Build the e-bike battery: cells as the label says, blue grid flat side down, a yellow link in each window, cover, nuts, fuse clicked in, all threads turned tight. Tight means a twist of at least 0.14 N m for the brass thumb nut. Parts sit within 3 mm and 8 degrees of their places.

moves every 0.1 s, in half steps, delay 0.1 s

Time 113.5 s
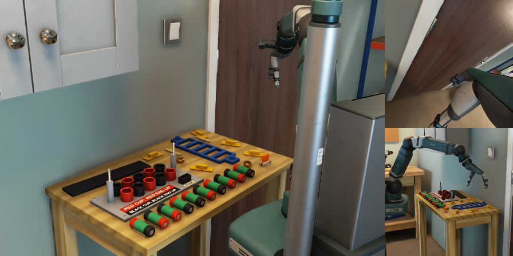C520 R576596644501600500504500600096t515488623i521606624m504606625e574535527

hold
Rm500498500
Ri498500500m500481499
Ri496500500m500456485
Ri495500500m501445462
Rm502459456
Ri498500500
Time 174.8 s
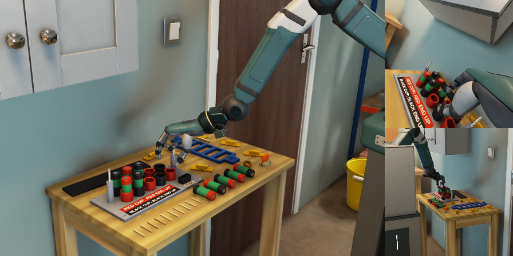C520 R487626537465594500407465511019t515523624i515571626m506543574e580511533

R567500466560452491500
R570502468559452494500
R570504468557452494500
R566510471557450496500
R563520472557450496500
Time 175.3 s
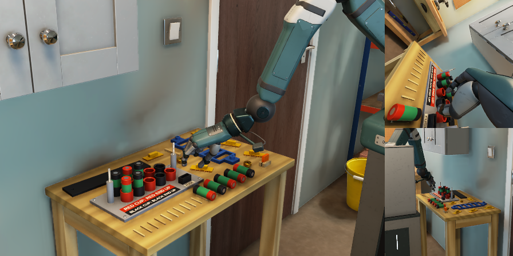C520 R505626530463587533413480456019t515523624i515571626m506543574e586504528

R550540477551456498500
R530562487541466499500
R513566494529476498500
R503550497516486499500
R502528499508494500500
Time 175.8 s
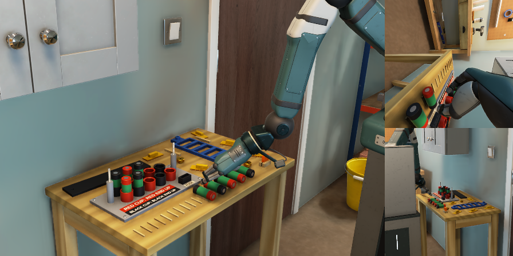C520 R513637527451572549432503427019t515523624i515571626m506543574e579511525

R502512499
hold
R499500498500500500500
hold
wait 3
R500516500
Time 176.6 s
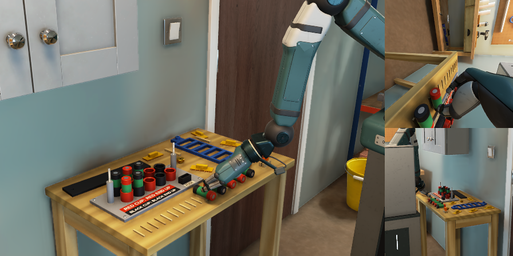C520 R514640527450570550433505426019t515523624i515571626m506543574e578513525

R500534500
R500538500
R500528500t500505500i500493500
R500514500
Rt500505500i500493499
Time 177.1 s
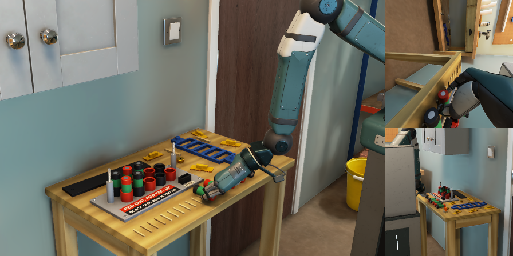C520 R514647527450570550433505426016t515525624i515568626m506543574e574519525

Rt500504500i500493499
Rt500503499i500495499
Rt500508498i501490498m500501498
Rt501514496i502486496m501500497
Rt501515496i502485495m501500497
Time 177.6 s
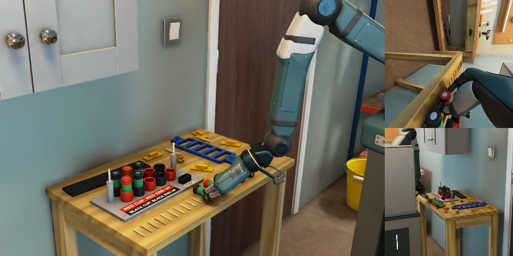C520 R514647527450570550433505426012t515527624i515564626m506543574e574519525

R500496500t501515496i502485495m500500497
R498478501498502501500t501515496m500500497
R494458502492506500500m500500497
R481448505477520498500m500500497
R467448509460534497500
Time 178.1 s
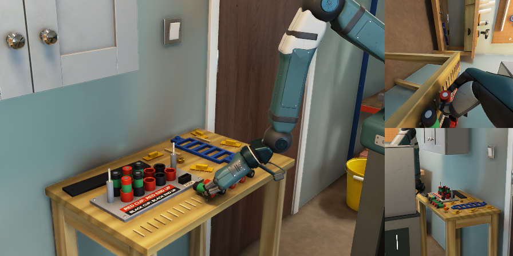C520 R513641527451572549430502428011t515528624i515563625m507543568e578513526

R458452514448544498500m500500497
R456454515444548499500
R455456517442550500500m500500497
R455462517442550502500
R453468518442548502500
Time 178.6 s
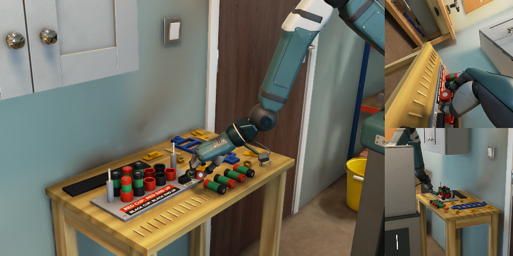C520 R503630530468591525408477467011t515528624i515563625m507544564e582508530

R451474518443548504500m500501499
R447482519443548504500
R448488521441548504500
R446494522441548504500
R446496522441548504500
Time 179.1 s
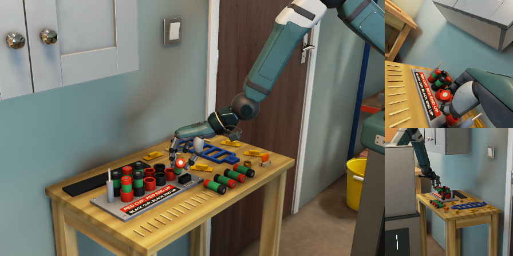C520 R489625533468594489407471523011t515528624i515563625m507545563e580511533

R444498522441546506500
R446498522441546506500
R449500519444544508500
R457504516450538506500
R470512513464528504500
